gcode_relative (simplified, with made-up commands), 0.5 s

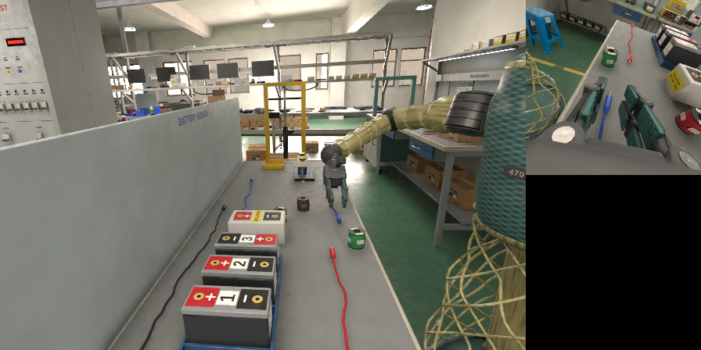R 449 -376 70, 37 79 -49, 91 -42 1, 32. Base. Camera 993 426 460, -31 -90 -29, -94 33 -4

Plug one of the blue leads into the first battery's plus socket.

G91 G1 X5.7 Y14.7 Z-36.4
